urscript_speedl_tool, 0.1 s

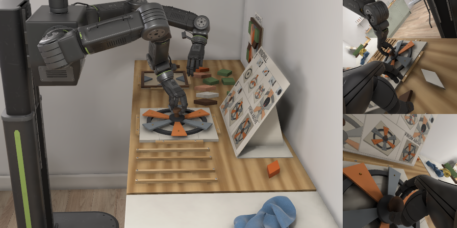R 30 721 1661, -1 100 0, 69 0 -72, 33, tips 12 17 104, 20 62 105, 5 63 105, -8 33 49, -18 33 44. L 96 664 1929, 0 100 -2, 28 2 96, 49, tips 13 -9 104, 20 -70 105, 6 -70 105, -9 -34 55, -18 -33 50. Base. Camera 787, 0 41 91, 100 -1 0

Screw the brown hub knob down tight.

speedl(in_tool([0.002, -0.005, -0.003, 0.01, 0.02, -2.21]), a=5) # right
rq_move(139) # right
set_thumb([0.000, 0.000, 0.000]) # right
set_index([0.000, 0.000, 0.000]) # right
set_middle([0.000, -0.014, 0.000]) # right
set_ring([0.005, -0.002, 0.013]) # right
set_little([0.000, 0.000, 0.000]) # right
speedl(in_tool([0.000, 0.000, 0.000, 0.00, 0.00, 0.00]), a=5) # left
rq_move(99) # left
set_thumb([0.000, 0.000, 0.000]) # left
set_index([0.000, 0.000, 0.000]) # left
set_middle([0.000, 0.000, 0.000]) # left
set_ring([0.000, 0.000, 0.000]) # left
set_little([0.000, 0.000, 0.000]) # left
set_base([0.000, 0.000, 0.00])
